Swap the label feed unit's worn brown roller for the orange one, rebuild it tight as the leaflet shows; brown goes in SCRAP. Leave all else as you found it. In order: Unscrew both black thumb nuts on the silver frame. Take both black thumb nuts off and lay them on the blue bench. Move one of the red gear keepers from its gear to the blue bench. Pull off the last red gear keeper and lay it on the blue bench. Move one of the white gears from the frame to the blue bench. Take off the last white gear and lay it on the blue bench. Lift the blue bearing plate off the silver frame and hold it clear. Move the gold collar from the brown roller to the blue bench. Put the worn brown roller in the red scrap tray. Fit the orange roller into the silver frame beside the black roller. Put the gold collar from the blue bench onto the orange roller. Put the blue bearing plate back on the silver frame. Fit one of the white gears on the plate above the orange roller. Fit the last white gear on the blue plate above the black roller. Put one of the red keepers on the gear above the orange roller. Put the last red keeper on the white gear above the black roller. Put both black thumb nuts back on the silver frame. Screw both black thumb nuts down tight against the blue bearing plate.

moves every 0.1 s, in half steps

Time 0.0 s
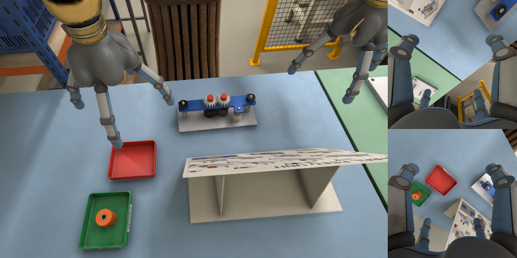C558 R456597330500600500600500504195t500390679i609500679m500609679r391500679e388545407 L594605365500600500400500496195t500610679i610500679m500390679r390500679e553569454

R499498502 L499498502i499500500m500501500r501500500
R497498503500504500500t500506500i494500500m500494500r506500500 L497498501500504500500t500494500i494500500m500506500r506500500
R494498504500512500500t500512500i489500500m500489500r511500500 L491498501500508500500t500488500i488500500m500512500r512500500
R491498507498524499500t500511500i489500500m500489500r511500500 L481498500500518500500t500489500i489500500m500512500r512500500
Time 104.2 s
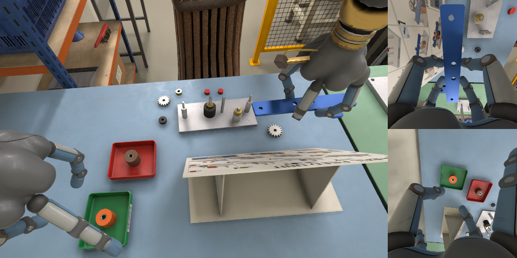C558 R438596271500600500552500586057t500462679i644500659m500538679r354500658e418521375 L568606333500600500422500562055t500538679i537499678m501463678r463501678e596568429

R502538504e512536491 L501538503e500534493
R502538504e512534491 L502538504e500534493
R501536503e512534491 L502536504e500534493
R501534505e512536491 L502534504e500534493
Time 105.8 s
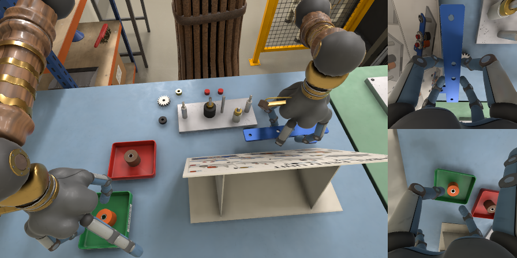C558 R438629271500600500552500586057t500462679i644500659m500538679r354500658e418555375 L568639333500600500422500562055t500538679i537499678m501463678r463501678e596603429

hold
L501498503
hold
hold
hold
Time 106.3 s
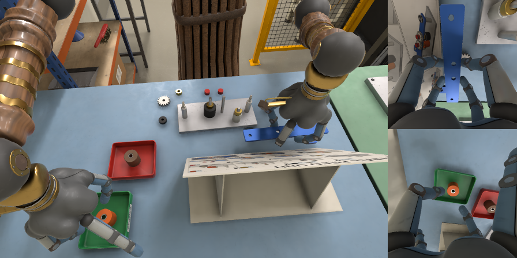C558 R438629271500600500552500586057t500462679i644500659m500538679r354500658e418556375 L568639333500600500422500562055t500538679i537499678m501463678r463501678e596603428

R501508503
R501518503
R501532503
R501542503
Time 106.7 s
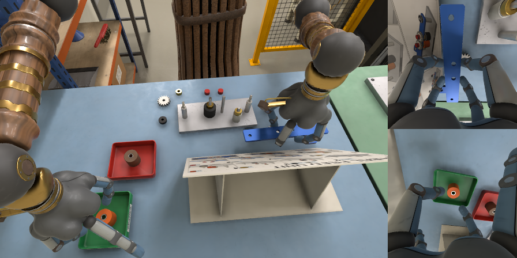C558 R438633271500600500552500586057t500462679i644500659m500538679r354500658e420557375 L568639333500600500422500562055t500538679i537499678m501463678r463501678e596603428

R503536502
R503522502
R501508503
hold
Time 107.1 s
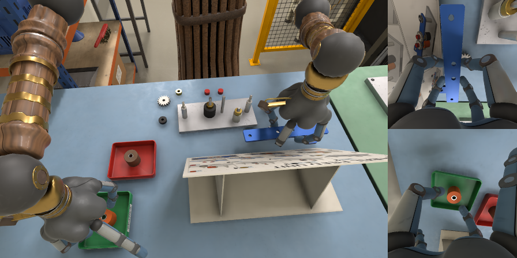C558 R438639271500600500552500586057t500462679i644500659m500538679r354500658e422559375 L568639333500600500422500562055t500538679i537499678m501463678r463501678e596603428

hold
R502498504
hold
hold
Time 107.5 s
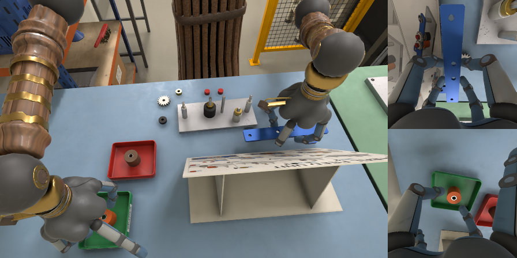C558 R438639271500600500552500586057t500462679i644500659m500538679r354500658e422559375 L568639333500600500422500562055t500538679i537499678m501463678r463501678e596603428

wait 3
R500496504
hold
R500496504
hold
hold
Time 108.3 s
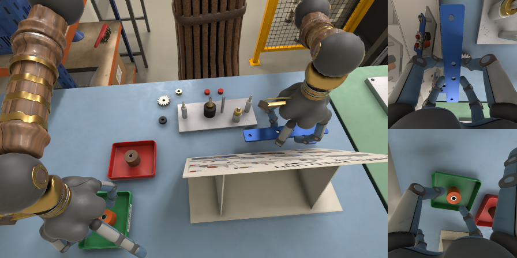C558 R437639271500600500552500586057t500462679i644500659m500538679r354500658e421559375 L568639333500600500422500562055t500538679i537499678m501463678r463501678e596603428

R505504508
R508512510
R505520510
R505522508
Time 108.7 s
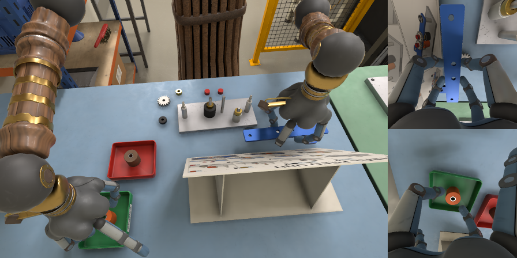C558 R438641272500600500552500586057t500462679i644500659m500538679r354500658e422561376 L568639333500600500422500562055t500538679i537499678m501463678r463501678e596603428

R503518507
R502510504t500503500i502500498m500496500
R502504504t500506500m500494500
hold
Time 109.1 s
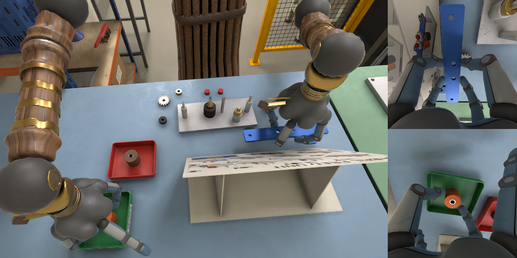C558 R438646272500600500552500586052t500464679i643500660m500536679r354500658e423562376 L568639333500600500422500562055t500538679i537499678m501463678r463501678e596603428

Rt500506500m500494500
Rt500506500m500494500
Rt500506500m500494500
Rt500500499m500494500
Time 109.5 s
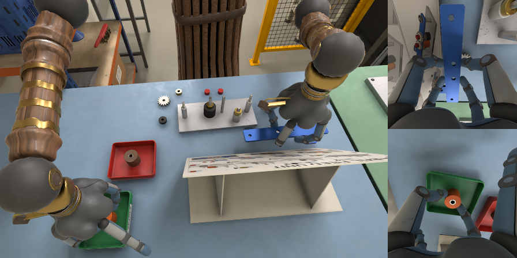C558 R438646272500600500552500586039t500471680i643500660m500529680r354500658e423562376 L568639333500600500422500562055t500538679i537499678m501463678r463501678e596603428

Rt500503498m500496498
R500492504t500507497i501500499m500491495r502500502 L502492504
R501482503t500512495i496500503m500487492r507500506e513476489 L501482503e500480493
R501470503t500512495i492500506m500485493r509500507e516462489 L502470501e500466493
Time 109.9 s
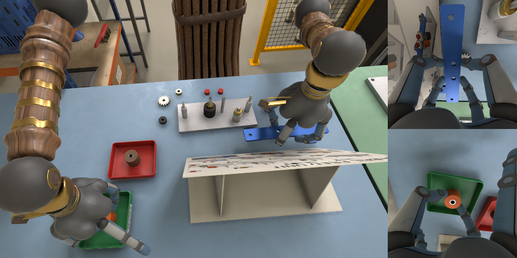C558 R438644272500600500552500586036t500472679i641500662m500528679r356500660e423561376 L568638333500600500422500562055t500538679i537499678m501463678r463501678e596602428

R502460504i492500506r509500507e516454489 L503462502e499456495
R501454505i495500504r508500506e515452490 L502456504e500454493
R501444505i499500501m499485493r508500506e512448491 L501446503e501450491
R501442505r508500505e511448490 L501442503e500448488
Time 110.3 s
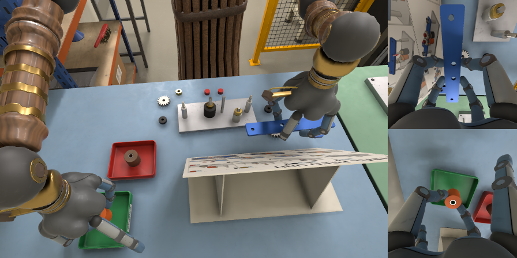C558 R438635272500600500552500586036t500473679i630500670m501528679r367500668e422551376 L568628333500600500422500562055t500538679i537499678m501463678r463501678e596593428

R502446504i499500500r508500505e513448489 L501444503e501450491
R502452504e516450489 L501452503e500452493
R502454504r507500504e516450489 L502456504e500452493
R501454503e515450490 L502456504e500452493
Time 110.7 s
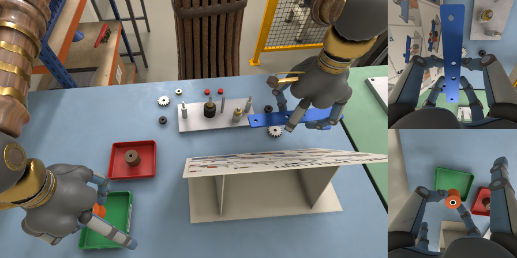C558 R438624272500600500552500586036t500473679i624500674m500528679r375500673e422541376 L568618333500600500422500562055t500538679i537499678m501463678r463501678e596583428

R501452503e515450490 L502454504e500452493
R501452505e515452490 L501452503e500452493
R501452505t500510496r502500501e515452490 L501452503e500452493
R501454505e515450490 L501454503e500452493
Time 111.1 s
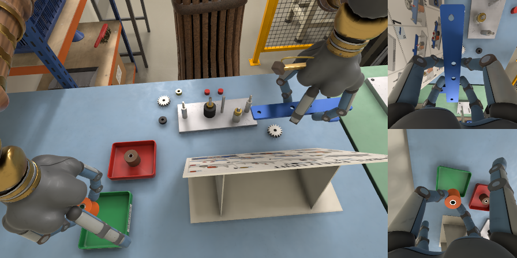C558 R438615272500600500552500586036t500473679i623500675m500528679r379500675e422532376 L568608333500600500422500562055t500538679i537499678m501463678r463501678e596573428

R502454504e516450489 L502454504e500452493
R502454504e516450489 L502456504e500452493
R502452504e516450489 L502454504e500452493
R501452505e515450490 L501454503e500450493
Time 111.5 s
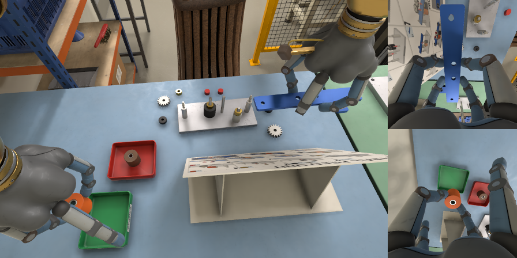C558 R438605272500600500552500586036t500473679i623500675m500528679r380500676e422522376 L568599333500600500422500562055t500538679i537499678m501463678r463501678e596564428

R501452505e515450490 L501452503e501450491
R501454505e516450489 L502454504e500450493
R502454504e516448489 L503454502e500452493
R502458504e517450487 L501458503e500452493
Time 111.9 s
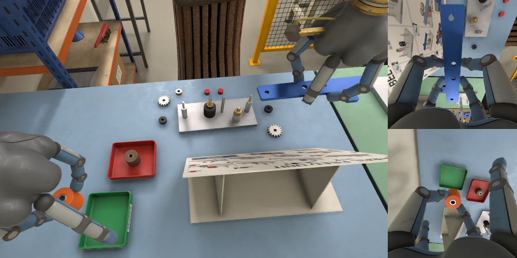C558 R438597272500600500552500586036t500473679i623500675m500528679r380500676e422513376 L568590333500600500422500562055t500538679i537499678m501463678r463501678e596554428

R501464505e521454489 L501466503e499454495
R501474505e521466489 L502476504e500468493
Re516482489 L502486504e500484493
hold
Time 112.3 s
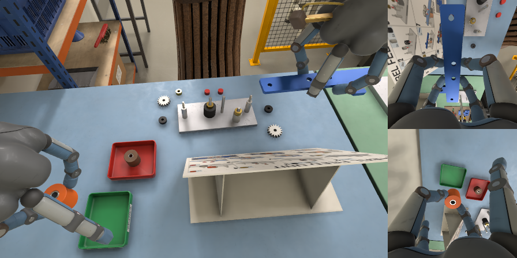C558 R438591272500600500552500586036t500473679i623500675m500528679r380500676e423507376 L568585333500600500422500562055t500538679i537499678m501463678r463501678e596548429

R501494503499500502500
hold
hold
R510484515500498500500 L502506504
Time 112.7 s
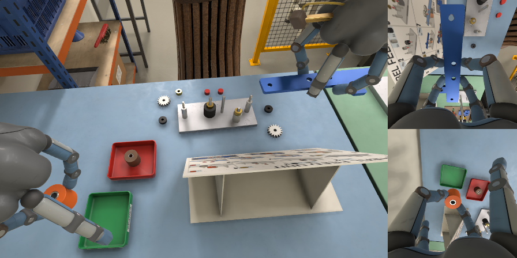C558 R438591272500600500552500586036t500473679i623500675m500528679r380500676e422507376 L568584333500600500422500562055t500538679i537499678m501463678r463501678e596548429

R521474527501494498500 L502518504
R539472544501488498500 L502538504
R555476561500484500500 L501556503
R572484578502478501500 L501564503
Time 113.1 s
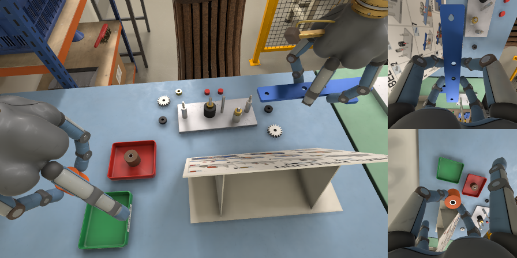C558 R446586280500600499545501589036t500473679i623500675m500528679r380500676e416511382 L568593333500600501422500562055t500538679i537499678m501463678r463501678e595550431

R583494591503474499500 L502560501
R589498597503472499500e489536533 L503544502
R590498598503472499500e492530528 L502526504
R590498598503472499500 L501510503
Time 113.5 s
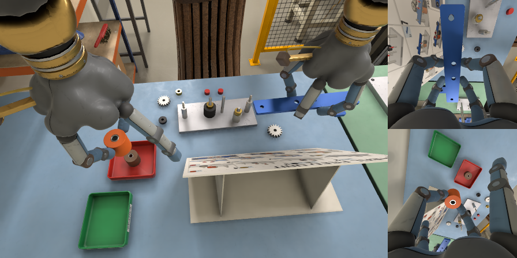C558 R464585300499600499526501597036t500473679i623500675m500528679r380500676e411520391 L568604333500600501422500562055t500538679i537499678m501463678r463501678e594551433

R590500598503472499500
R590500598503472499500
R590502598504472498500
R590512598503470499500
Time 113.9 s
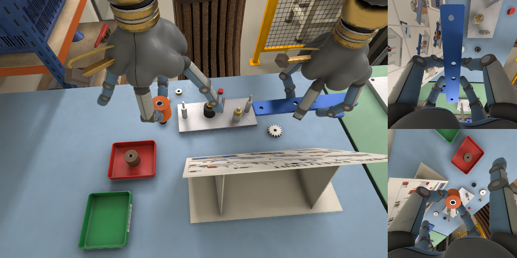C558 R483585321500600499505501600036t500473679i623500675m500528679r380500676e412528397 L568604333500600500422500562055t500538679i537499678m501463678r463501678e594551433

R590528598503470499500
R590544598503472499500
R589556597503472499500
R589562597503472499500
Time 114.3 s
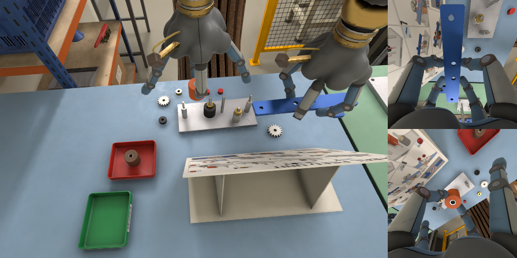C558 R503595342500600500483500599036t500473679i623500675m500528679r380500676e417536401 L568604333500600500422500562055t500538679i537499678m501463678r463501678e594551433

R584564593502474501500
R573566581500478500500
R559566565501482498500
R537560543501488498500
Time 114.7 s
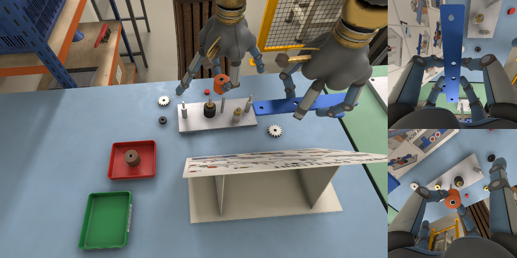C558 R518610359499600500466500594036t500473679i623500675m500528679r380500676e425542404 L568604333500600500422500562055t500538679i537499678m501463678r463501678e594551433

R521550524
R509536512500498500500
R503520507
R501508503
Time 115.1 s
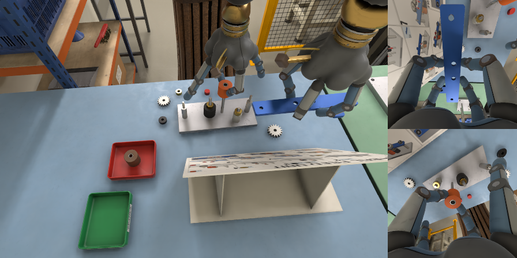C558 R521618362499600501464499593036t500473679i623500675m500528679r380500676e427544405 L568604333500600500422500562055t500538679i537499678m501463678r463501678e594551433

hold
hold
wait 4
R502500501 L501496503
hold
